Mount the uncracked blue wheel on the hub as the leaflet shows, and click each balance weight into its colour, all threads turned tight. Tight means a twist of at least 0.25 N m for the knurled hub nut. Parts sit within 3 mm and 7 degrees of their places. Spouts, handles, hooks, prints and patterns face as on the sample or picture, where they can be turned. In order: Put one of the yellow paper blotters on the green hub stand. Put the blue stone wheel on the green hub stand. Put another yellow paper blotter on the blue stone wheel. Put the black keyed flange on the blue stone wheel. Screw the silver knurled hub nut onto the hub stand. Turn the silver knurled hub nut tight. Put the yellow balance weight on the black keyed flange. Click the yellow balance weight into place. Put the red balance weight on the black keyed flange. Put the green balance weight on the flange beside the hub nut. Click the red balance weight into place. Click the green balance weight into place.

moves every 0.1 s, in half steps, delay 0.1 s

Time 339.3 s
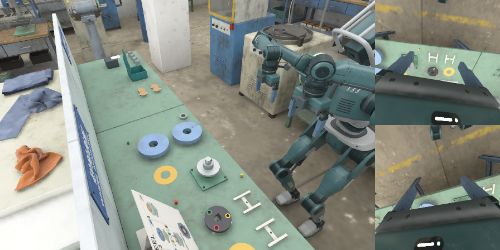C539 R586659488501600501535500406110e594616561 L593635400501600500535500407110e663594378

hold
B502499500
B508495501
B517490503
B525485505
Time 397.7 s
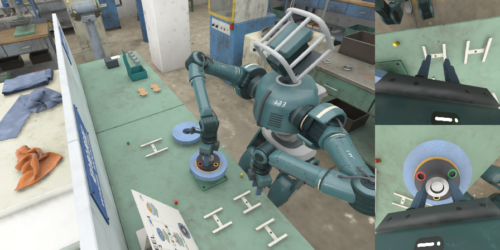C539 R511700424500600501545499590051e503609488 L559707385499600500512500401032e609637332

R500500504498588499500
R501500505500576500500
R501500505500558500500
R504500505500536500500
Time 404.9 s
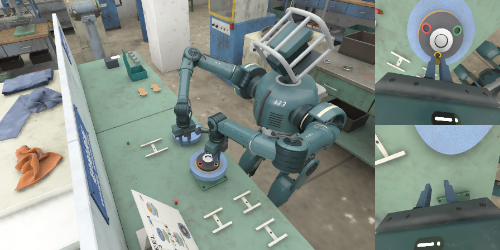C539 R484707459500600500592500539031e497619524 L520696416500600499562500578010e564626358

L500506500
hold
hold
L500502500501500498500
L500504500
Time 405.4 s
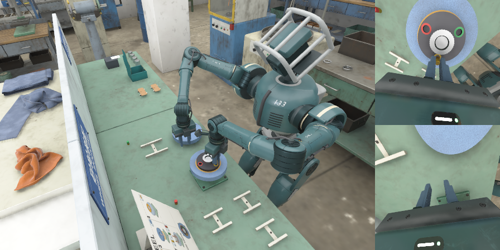C539 R484707459500600500592500539031e497619524 L520697416499600500562501579010e564626358

L500508500
L500512500
L502514501
L500512500
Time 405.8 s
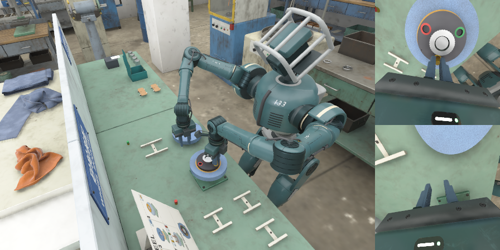C539 R484707459500600500592500539031e497619524 L520699416500600500562500579010e564628358

L500508500
hold
hold
L500502500500500500510
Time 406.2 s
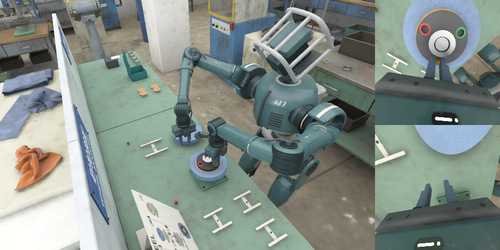C539 R484707459500600500592500539031e497619524 L520700416500600500562500579010e563628358

L500502500500500500509
L500500500
hold
L500494500
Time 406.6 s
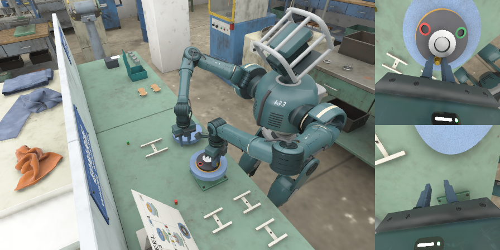C539 R484707459500600500592500539031e497619524 L520701416500600500562500579019e563628358

L500488500
L500482500
L500480500
L500484500
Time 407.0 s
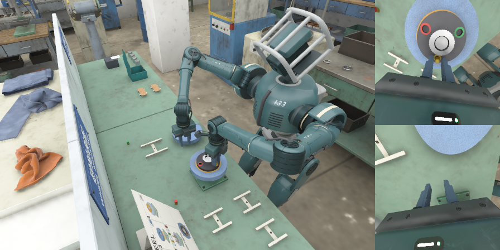C539 R484707459500600500592500539031e497619524 L520698416500600500562500579019e564627358

hold
hold
L500500500500500500481
hold
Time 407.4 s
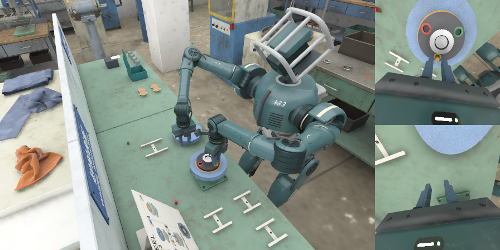C539 R484707459500600500592500539031e497619524 L520696416500600500562500579014e564626358

hold
hold
L500502500
L500506500
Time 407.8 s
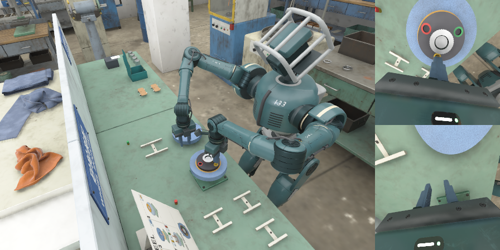C539 R484707459500600500592500539031e497619524 L520696416500600500562500579000e564626358

L500512500
L500516500
L500522500
L500528500
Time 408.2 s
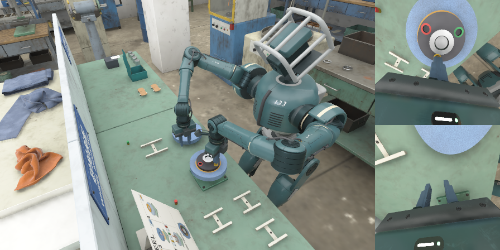C539 R484707459500600500592500539031e497618524 L520697416499600500562500579000e564627358

L501532498
L501532498
L501530498
L501514498
L501496498
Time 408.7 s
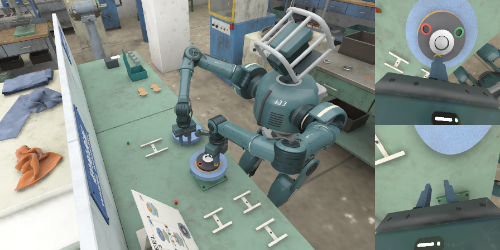C539 R484707459500600500592500539031e496619524 L520697416499600500562500579000e564627358

L500478500
L500462500
L502470501500500500500
hold
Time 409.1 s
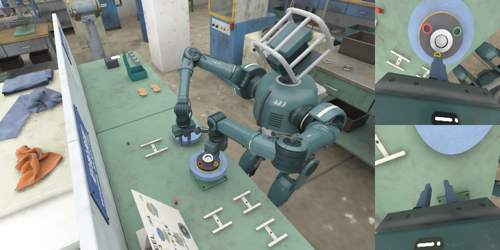C539 R484707459500600500592500539031e497619524 L520693416500600500562500579000e565626358

hold
hold
L499502490500500500532
L500506477
L502514454e522506476
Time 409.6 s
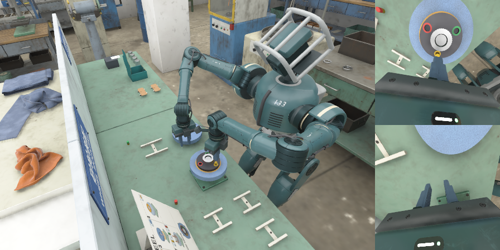C539 R484707459500600500592500539031e497618524 L520692415500600500562500579003e565625358

L502522436e532508466
L502532419
L502544415
L501548421
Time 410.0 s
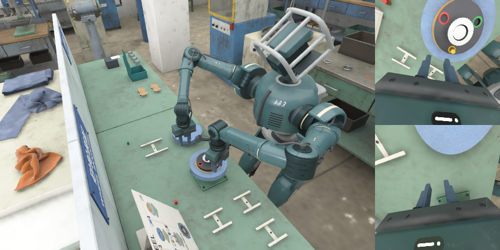C539 R484707459500600500592500539031e497619524 L520696403500600500562500579032e571627351

L501544433499500502500
L500532453
L502522473
L501510487
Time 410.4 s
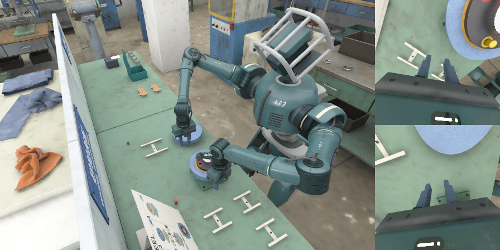C539 R484707459500600500592500539031e497619524 L520705389500600500562500579032e578633344

L500502496
hold
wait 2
B501500500
B508496500
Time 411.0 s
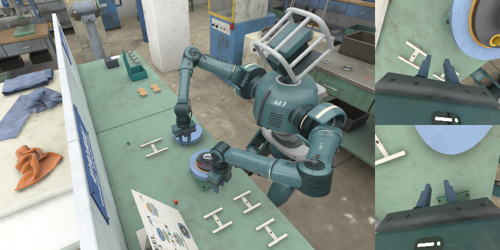C539 R484707459500600500592500539031e497619524 L520707388500600500562500579032e578633344

B521489500
B535481499
B545475499
B548473499
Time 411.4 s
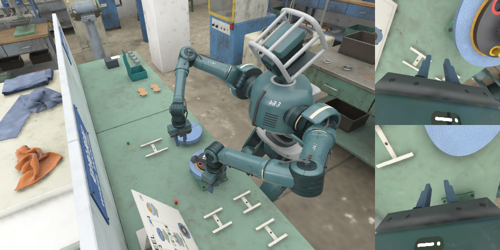C539 R476706459500600500592500539031e488618524 L512706388499600500562501579032e570633344

B545476499
B535482499
B521489500
hold
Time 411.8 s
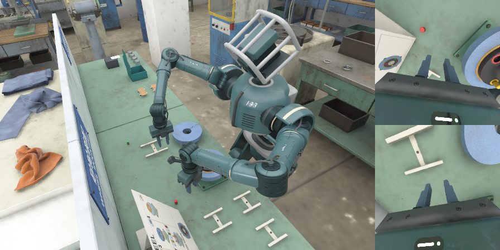C539 R454707460501600500592499539031e467619525 L490707389500600500562500578032e548633344

hold
hold
hold
hold
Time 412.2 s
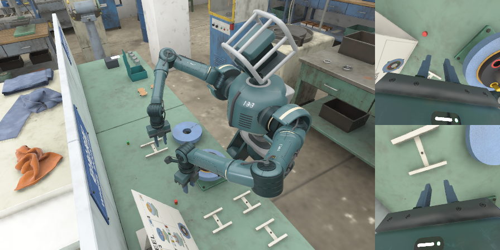C539 R453707460500600500592500539031e465619525 L489706389500600500562500578032e547633345

hold
hold
R491500504 L489506498500504500500
R478502510500498500500e496518514 L477512495500508500500
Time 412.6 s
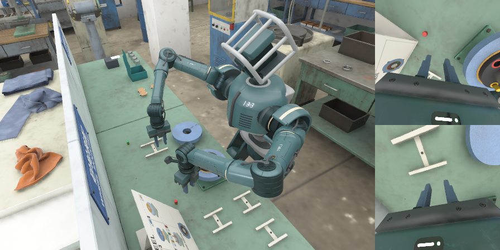C539 R453707460500600500592500539031e465619525 L489707389500600500562500578032e547633345

R457504521500494500500e492538528 L459524491500514500500
R440506529500492500500e491550534 L443534486500518500500
R422508537500490500500 L438546486500520500500
R409508543502488501500 L446552488500518500500
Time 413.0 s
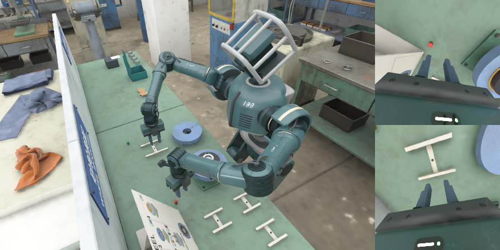C539 R443707464501600500590499543031e464625529 L479712386500600500570500571032e542637347

R405508545502486501500 L466544494
R405508545502486501500 L486532496500504500500
R408508545500488500500 L497516498
R406508543500488500500
